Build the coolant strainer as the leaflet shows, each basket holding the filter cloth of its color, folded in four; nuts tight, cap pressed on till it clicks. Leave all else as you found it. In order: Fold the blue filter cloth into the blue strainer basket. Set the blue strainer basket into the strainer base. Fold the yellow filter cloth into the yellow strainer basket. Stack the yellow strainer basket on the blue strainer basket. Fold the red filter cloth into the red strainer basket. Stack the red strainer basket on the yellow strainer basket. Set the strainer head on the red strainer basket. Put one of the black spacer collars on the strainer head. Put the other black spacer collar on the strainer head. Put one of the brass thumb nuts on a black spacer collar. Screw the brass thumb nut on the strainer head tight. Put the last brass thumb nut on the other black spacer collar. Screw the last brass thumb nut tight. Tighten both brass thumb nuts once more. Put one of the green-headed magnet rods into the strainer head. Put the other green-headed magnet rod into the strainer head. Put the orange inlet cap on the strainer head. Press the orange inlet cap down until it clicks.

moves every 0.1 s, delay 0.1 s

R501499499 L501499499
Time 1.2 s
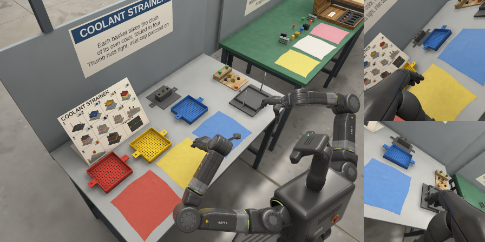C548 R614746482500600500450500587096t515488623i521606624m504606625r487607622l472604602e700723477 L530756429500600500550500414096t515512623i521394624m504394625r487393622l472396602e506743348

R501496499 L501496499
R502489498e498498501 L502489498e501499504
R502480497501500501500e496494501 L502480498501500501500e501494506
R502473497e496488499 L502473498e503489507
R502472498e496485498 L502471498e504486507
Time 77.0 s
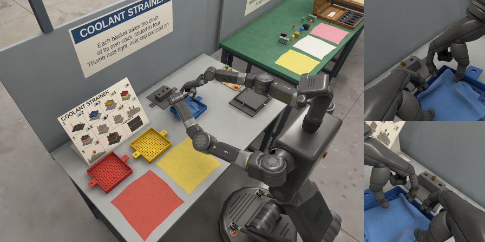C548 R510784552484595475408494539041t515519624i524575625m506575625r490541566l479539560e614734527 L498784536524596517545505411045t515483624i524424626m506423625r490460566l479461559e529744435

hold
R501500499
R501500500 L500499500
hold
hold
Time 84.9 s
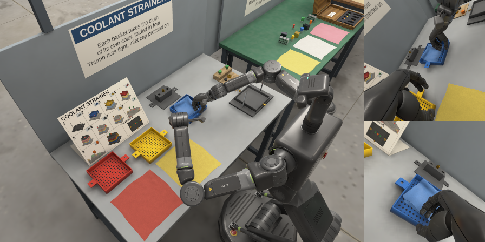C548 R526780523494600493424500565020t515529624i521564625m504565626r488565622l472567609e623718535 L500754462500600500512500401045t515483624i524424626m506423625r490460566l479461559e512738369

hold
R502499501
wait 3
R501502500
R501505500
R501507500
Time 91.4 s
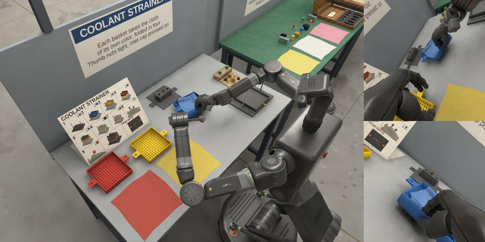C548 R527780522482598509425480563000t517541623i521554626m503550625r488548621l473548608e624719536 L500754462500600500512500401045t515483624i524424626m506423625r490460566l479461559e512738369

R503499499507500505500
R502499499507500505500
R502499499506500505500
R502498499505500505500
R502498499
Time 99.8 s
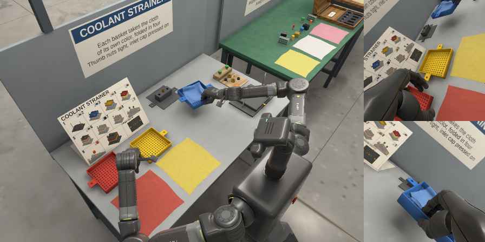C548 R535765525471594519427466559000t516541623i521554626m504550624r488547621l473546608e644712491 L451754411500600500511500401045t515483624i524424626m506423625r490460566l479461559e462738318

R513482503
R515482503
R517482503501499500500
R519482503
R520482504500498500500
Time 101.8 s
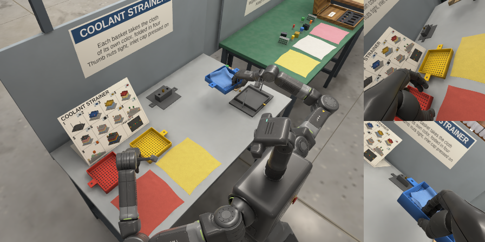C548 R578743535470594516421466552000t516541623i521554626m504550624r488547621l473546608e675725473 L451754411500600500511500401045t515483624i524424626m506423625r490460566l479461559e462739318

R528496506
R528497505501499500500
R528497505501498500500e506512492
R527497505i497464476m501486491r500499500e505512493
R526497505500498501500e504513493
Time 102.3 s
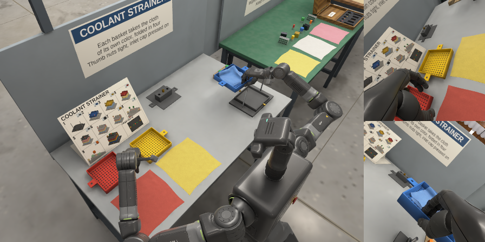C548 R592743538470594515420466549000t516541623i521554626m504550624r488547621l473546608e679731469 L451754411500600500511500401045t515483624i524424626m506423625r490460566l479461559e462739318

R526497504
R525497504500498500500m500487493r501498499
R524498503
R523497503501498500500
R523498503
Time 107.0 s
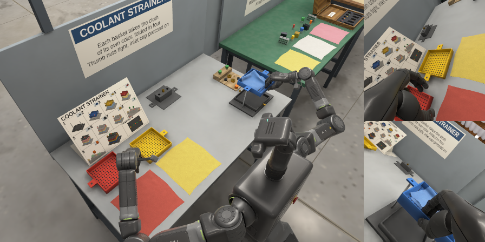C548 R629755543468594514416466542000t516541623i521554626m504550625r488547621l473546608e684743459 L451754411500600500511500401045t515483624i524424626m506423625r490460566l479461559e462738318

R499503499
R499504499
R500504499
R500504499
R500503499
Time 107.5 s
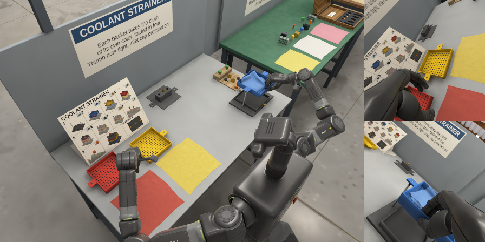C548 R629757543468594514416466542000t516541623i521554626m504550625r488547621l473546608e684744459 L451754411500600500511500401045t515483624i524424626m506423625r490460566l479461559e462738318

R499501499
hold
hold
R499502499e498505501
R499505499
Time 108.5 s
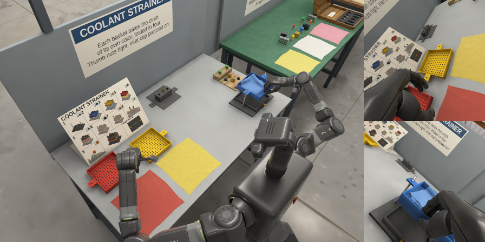C548 R629763543468594514416466542000t516541623i521554626m504550625r488547621l473546608e684746458 L451754411500600500511500401045t515483624i524424626m506423625r490460566l479461559e462738318

R499510499
R500511499
R500512499
R499513499i497465477l503497498
R499512500
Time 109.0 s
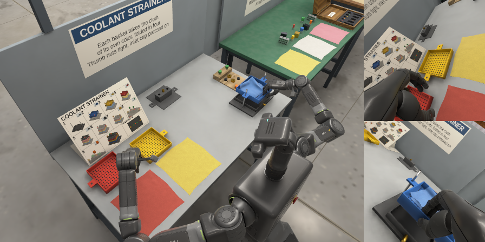C548 R629770543468594514416466542000t516541623i521554626m504550625r488547621l473546608e684748457 L451754411500600500511500401045t515483624i524424626m506423625r490460566l479461559e462738318

R499512499
R500511499
R500512499
R500511500
R499510499
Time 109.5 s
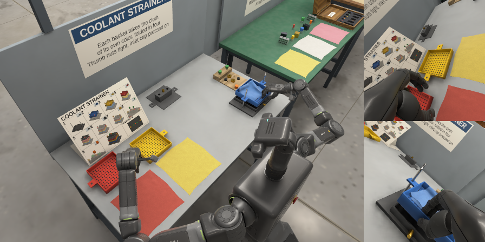C548 R629777543468594514416466542000t516541623i521554626m504550625r488547621l474546608e684749456 L451754411500600500511500401045t515483624i524424626m506423625r490460566l479461559e462738318

R499509499
R499508499
R500508499e498507499
R500507499
R499507499
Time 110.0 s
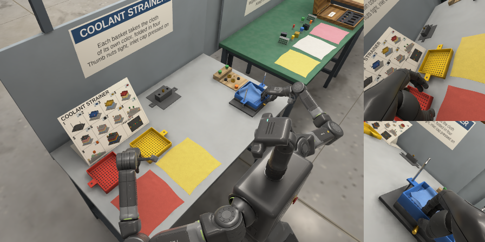C548 R629781543468594514416465542000t517541623i521554626m504550625r488547621l474546608e684751455 L451754411500600500511500401045t515483624i524424626m506423625r490460566l479461559e462738318

hold
R500507499
hold
hold
R500504499
R499502499
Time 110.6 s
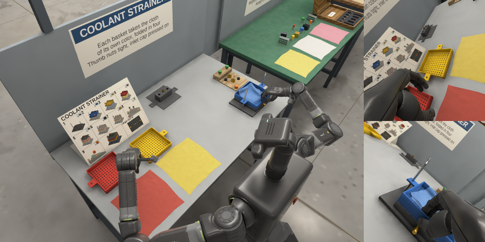C548 R629781543468594515416465542000t517541623i521554626m504550625r488547621l474546608e683752455 L451754411500600500511500401045t515483624i524424626m506423625r490460566l479461559e462738318

R499501499
R499500499t500534481i498472484m501489493r500499500l502498499
Rt499513495i499490496m500496498l501499500
Rt500499500i500501500m500501500r500501500l500501500
Rt500499500i500501500r500502500l500501500
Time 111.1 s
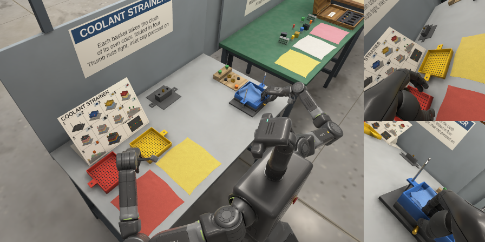C548 R628781543468594514416465542000t517540623i520555626m503550625r488547622l473546608e683752455 L451754411500600500511500401045t515483624i524424626m506423625r490460566l479461559e462739318

Rt500499500i500501500m500502500r500502500l500501499
Rt499498500i500502500m500502500r500503500l500502500
Rt499495500i500505500m500507500r500507500l499508500
Rt498491501i500508499m501510500r500512500l499516501
Ri500505499r500512500l499512501
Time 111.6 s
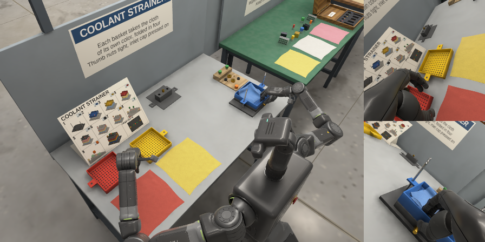C548 R628782543468594514416465542007t516536623i521560626m504556625r488553621l473551608e683752455 L451754411500600500511500401045t515483624i524424626m506423625r490460566l479461559e462738318

Rt499497501l500510501
Rl500505501
hold
Ri500499500
hold
R499498500
R500493499
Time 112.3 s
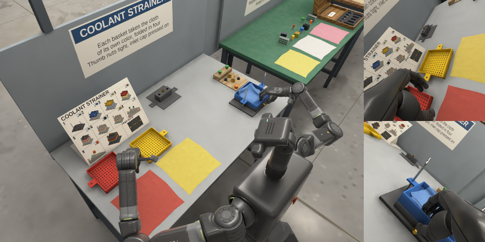C548 R628782543468594514416465542017t515531624i521563625m504563625r488563621l472565609e684752455 L451754411500600500511500401045t515483624i524424626m506423625r490460566l479461559e462738318

R500488499
R500485499
R499484499t500499500i500501500m500501500r500501500l500501500
R499484498500499499500
R500484497499498498500t500497500i500503500m500503500r500503500l500503500
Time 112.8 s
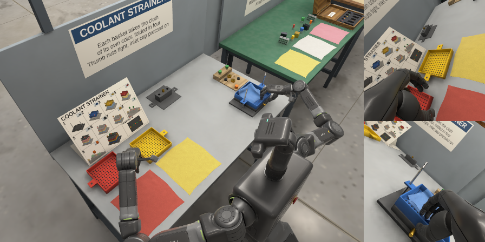C548 R629777543468594514416465542017t515531624i521563625m504563625r488563621l472565609e684750455 L451754411500600500511500401045t515483624i524424626m506423625r490460566l479461559e462738318

R499484495498496496500t500498500
R498484493497495494500t500497500i500503500m500503500r500503500l500503500
R496485489497494493500
R496487486497495494500t500497500i500503500m500503500r500502500l500502500
R495489484497495495500r500502500l500502500
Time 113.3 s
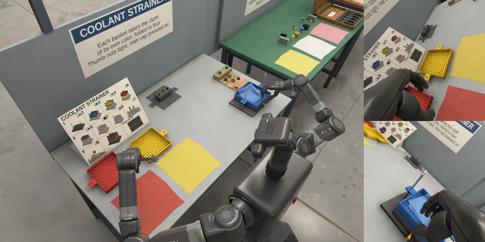C548 R628770540474596509411473537024t515527624i521566625m504566625r488567622l472569609e684745458 L451754411500600500511500401045t515483624i524424626m506423625r490460566l479461559e462738318

R495491483497495495500t500498500i500502500m500502500r500502500l500503500
R495492484497495495500r500502500
R495493486498496496500t500499500
R496496491
R498498495
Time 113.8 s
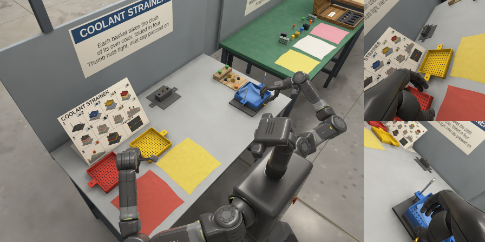C548 R627766533482598503407482531029t515525624i521569625m504569625r488570622l472572609e685743458 L451754411500600500511500401045t515483624i524424626m506423625r490460566l479461559e462738318

hold
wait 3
Ri500501500
Rt500496501i501506502m500503501r500499500
Rt500485502i501518503m500512502r500487493l502494498
Rt500472501i502525501m501525502r501474476l505479489
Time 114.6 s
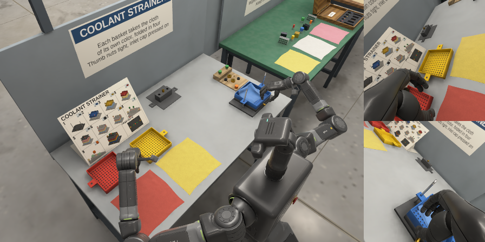C548 R626766532482598502406482531030t515524625i521570626m504569625r488570622l472572609e685743457 L451754411500600500511500401045t515483624i524424626m506423625r490460566l479461559e462738318

Rt500468498i502529497m502531500r502471455l507466468
Rt500477496i502521496m502526498r501483457l505473459
Rr500495471l501490465
Rr501501489l501499482
Rt500498500r501500497l500501492
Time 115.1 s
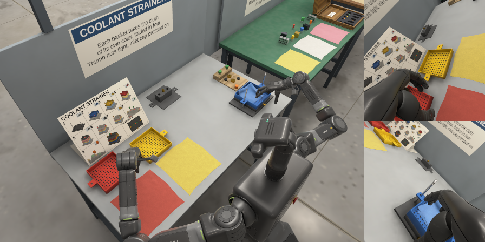C548 R626766532482598503406482531096t515491624i523604625m506603626r489539575l479537573e685743457 L451754411500600500511500401045t515483624i524424626m506423625r490460566l479461559e462738318

Rr501500498l501500496
hold
hold
Rr500501499
hold
Rr500501499
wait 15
R492498492500497498500t500509501i500491501m500495500e498502502 L502501502500502500500t500498500i500502499
R485496485500494496500t500515501i500485501m500489500 L504502505500504500500t501492499i500505499m500503499r500500499l500499499
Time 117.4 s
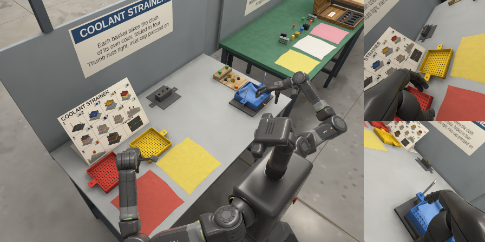C548 R626766532482598502406482531096t515488623i524606624m506606625r490540567l479539560e685743457 L451754411500600500511500401045t515483624i524424626m506423625r490460566l479461559e462738318

R480495480500493495500t500515501i500485501m500488500 L506504507500505500500t500497500i500502500m500501500r500499500l500499500
R480495479500493495500t500513500i500487500m500488500 L506504507500505500500t500492499i499504500m500504500r500499498l500499499
R479496479500492495500t500513500i500487500m500488500 L506504507500505500500t500503501i500498501m500500501r500500501l500500501
R479496479500492495500t500514500i500488500m500488500 L506504508500505500500i500498500
R478496478500492495500t500507500i500495500m500488500e498495505 L507504508500505500500
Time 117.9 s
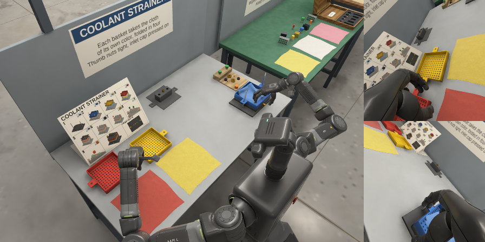C548 R618764523490599501403490520065t515508624i524585625m506590625r490540567l479539560e685742458 L454755414500600499503500400035t515477624i523428625m506426625r490459565l478460559e462740321

R478496477500491495500t500504500i500495500m500489500e497496506 L507504508500506499500
R477497476500491495500t500502500m500495500e496496507 L508504509501506499500
R476498475500491495500t500503500m500496500 L508504509501506500500
R475498474500491497500t501510499i500495500m500495499r500500499l500500499 L508505509500506500500
R474499472500490498500t500501500i500499500m500499500 L509505510500507500500
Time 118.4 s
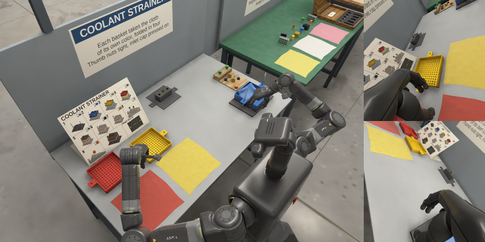C548 R608763512498600500400498505044t515517624i524576625m506577625r490540567l479539560e683739461 L458758419500600500494500400041t515481625i524425625m506425625r490460567l478461560e462741325

R473500472500490500500t501507499i500496499m500496499 L509505511500507500500
R472500472500490500500t500496500i500502500m500502500 L510505511501507500500
R471501471499490500500l500500501 L510506512500507500500
R470501470500490500500e490490513 L511506512500507500500
R468502469500490500500 L511506513500508500500
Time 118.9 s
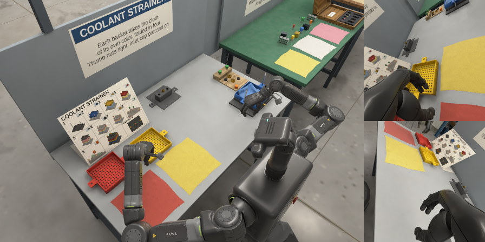C548 R594763498500600500401500488039t515520624i524575625m506574625r490540566l479539559e681734466 L463761424500600500482500402041t515481625i524425625m506425625r490460567l478461560e462743331

R468501469500490501500 L511506513500508500500
R467502469500489501500 L512506514500508500500
R467503468500489501500 L513506514501508500500
R467503468500489500500 L513507514501508500500
R468503467500489500500 L513507514500509500500
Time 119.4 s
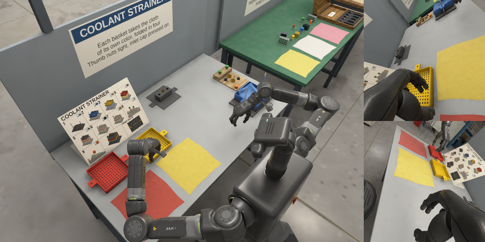C548 R578765483500600501405500470042t515518624i524575625m506575625r490540566l479539560e674725474 L469764432500600500469500405041t515481625i524425625m506425625r490460567l478461560e462745339

R468503467499489500500 L512507515500509500500
R469504466499490501500 L512507515500508500500
R470504467500491501500 L513507515500508500500
R472505467500492501500 L513507514500508500500
R473505467500493501500 L513506513501508500500
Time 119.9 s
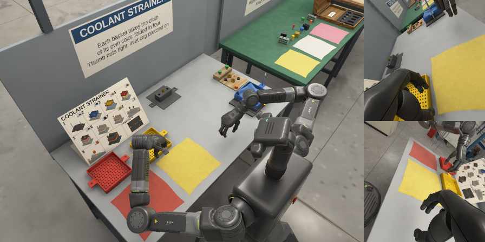C548 R562767467500600500411500454042t515518624i524575625m506575625r490540566l479539560e659714484 L475768439500600500455500411041t515481625i524425625m506425625r490460567l478461560e464747348

R473506467500493501500e461482514 L512507512501507500500
R475507467500493500500e458482512 L512507512500507500500
R476508468500494500500e458485510 L511507511500507500500
R478509469500494500500e460488508 L511508510500507500500
R479508469500494501500e458490505 L511507510501506500500
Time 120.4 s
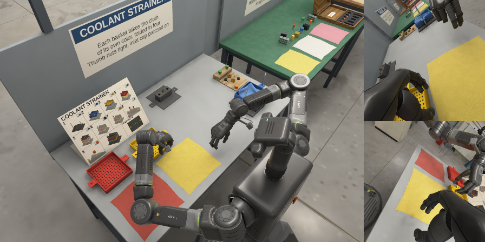C548 R549771452501600500418501443042t515518624i524575625m506575625r490540566l479539560e639705491 L481772446500600500444500417041t515481625i524425625m506425625r490460567l478461560e467749355

R481508471500494501500e460491503 L510507509500504500500
R481508472500495501500 L509507508500503500500
R482509473500495500500 L509508508500503500500
R483509474500495500500 L508509507501504500500
R484509474500495501500 L508508507
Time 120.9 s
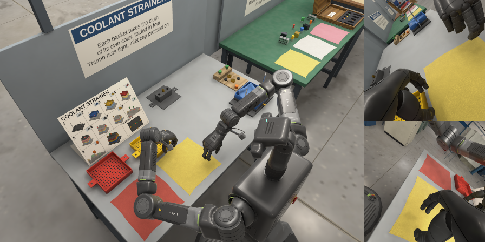C548 R539776438500600500423500436042t515518624i524575625m506575625r490540566l479539560e619701493 L486776451500600500438500422041t515481625i524425625m506425625r490460567l478461560e469750361

R485509475500496501500 L507508507500503500500
R487508476500496500500e465498493 L508507507500503500500
R487508477500496500500e466498492 L507508506500503500500
R487508477500496500500e469500493 L507508506500503500500
R488508479500496501500e472504493 L506507505
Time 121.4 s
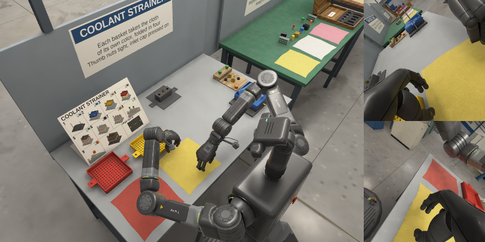C548 R532781426500600500429501430042t515518624i524575625m506575625r490540566l479539560e601700490 L489781455500600500433500425041t515481625i524425625m506425625r490460567l478461560e471752365

R492505486e482502495 L505504503
hold
R501499499500500500500
hold
R501499500
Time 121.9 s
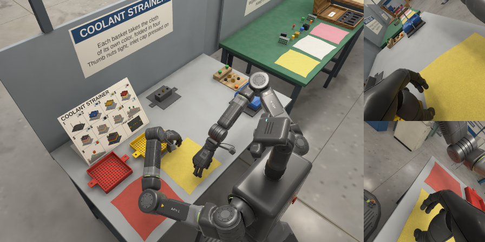C548 R528783421500600500431500427042t515518624i524575625m506575625r490540566l479539560e593700488 L491783456500600500432500427041t515481625i524425625m506425625r490460567l478461560e473753366

hold
L500499499500501500500
hold
R501500500
R502500500
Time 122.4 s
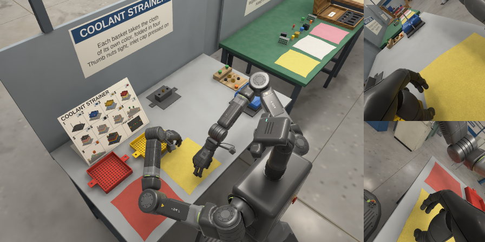C548 R528783421500600500431500427042t515518624i524575625m506575625r490540566l479539560e593700488 L491783456500600500431500427041t515481625i524425625m506425625r490460567l478461560e473753367

hold
hold
hold
R500502499 L501502500
R500505499 L501505500501500500500
R500508499499500501500 L501508500
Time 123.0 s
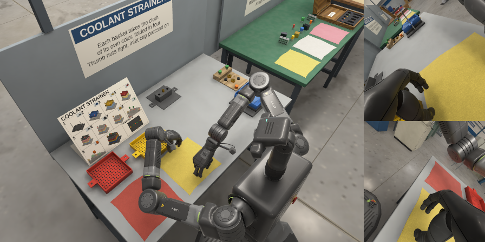C548 R528784421500600500431500427042t515518624i524575625m506575625r490540566l479539560e593701488 L491784457500600500431500427041t515481625i524425625m506425625r490460567l478461560e473753367

R500508499 L501508499
R500509499 L501509500
R500510499 L501509500501500499500
R500510499499500501500 L501510500
R500509499 L501509500
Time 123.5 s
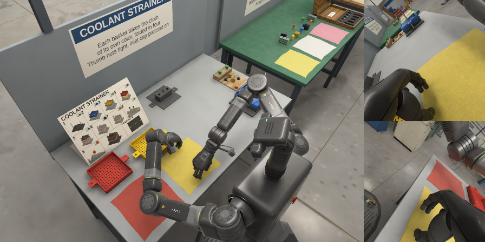C548 R528789421499600499431499427042t515518624i524575625m506575625r490540566l479539560e592704489 L491788457501600501431502427041t515481625i524425625m506425625r490460567l478461560e473756366

R500508499 L501507500501500500500
R500506499 L501506500
R500504499
Rt500501501
Lt500501500
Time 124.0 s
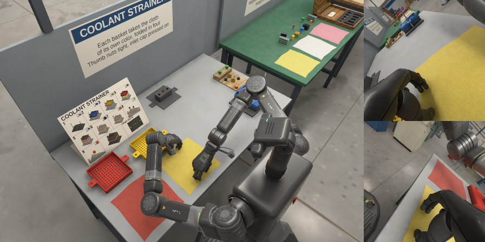C548 R527791421498600499431498427043t515517624i524575625m506575625r490540566l479539560e591707489 L491791457501600502431503427041t515481625i524425625m506425625r490460567l478461560e474757365

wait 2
Rt500503500i500499500 Lt500497500i500501500m500501500r500500499
Rt500510499i500496500m500496500r500500499l500500498 Lt500492499i500503500m500504499r500500498l501500499
Rt501516497i499493499m500493499r500500497l501500497 L500503499t500497500i500501500m500501500r500500499l501500500
Rt501519496i499492498m500492498 Lt500491499i500504500m500504499r500500499l501500499
Rt501515496i499492498m500493498r500500497l501501497 Lt500501500i500501500m500500501r500500501l500500501
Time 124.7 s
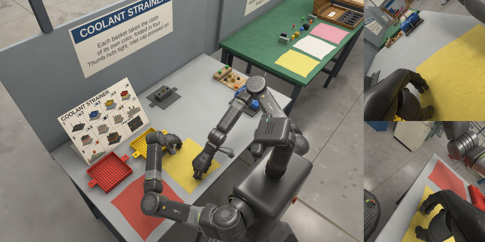C548 R527791421499600499431498427028t515528623i523571625m506571624r490540564l479539558e591707489 L491791457501600502431502427035t515477624i524427625m506427625r490460565l479461559e474757366

Rt501507498i500494499m500495499r500500497 Lt500495499i500503499m500503499r499500500l500500499
Rt500499501i500498501m500498501l500500498 L501502499t501490498i499506499m500506499r500500497l500500497
Rt500495502i501500501m500500501r500500497l500500498 Lt501488498i499507499l501500497
Rt499494502m500501501l500500498 Lt501491498i500505499
Rt499495502i501502501m500501501 Lt500493498i500504499m500504499r500500497l501500498
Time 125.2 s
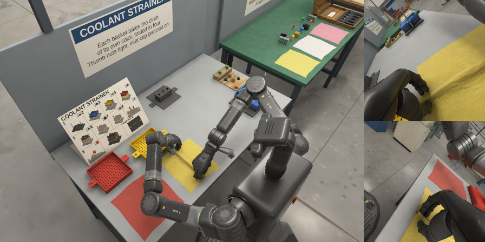C548 R527792421498600498431497427014t516535622i523564624m506565624r491540560l479540554e591707489 L491792457501600502431502427017t516466622i523434624m506434624r490460563l479461557e474758366

Rt499493502i500503501m500502501r500500502l500500502 Lt500499500i500502500m500502500l500500498
Rt499493502r499501505l500500503 Lt500495499i500503500m500504499r500500497l500500498
Rt499493502i500503501l500499503 Lt500497500i500503500r500500497l500500498
Rt500496502r500500505l500499504 Lt500494498i500504499m500504499l500499498
Rt500503500i500499500m500498499r500500502l500500502 Lt500495499i500504500m500504500r500499498l500499498
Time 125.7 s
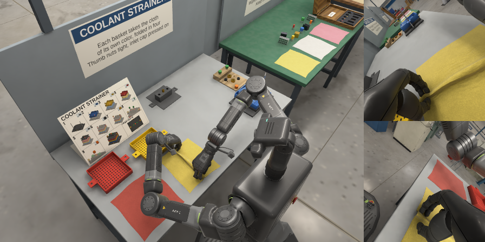C548 R527791421498600498431497427020t515532623i523566625m506567625r490541564l479539557e591707489 L491792457502600502431503427007t516461621i523439624m506438623r491460559l479460554e474758365

Rt501509498i500495499m500494498r500500498l500501499 Lt500499500i500502500m500502500l500499498
Rt501513496i500493498m500492498l501501497 Lt500502502i500500501m500500501r499499499
Lt500497500i500502500m500502500r499499499l500499499
Rt501507498i500496499m500496499r500500497l501501498 Lt500498500
R501501500l500501498 Lt500499500i500501500m500501500r500499499
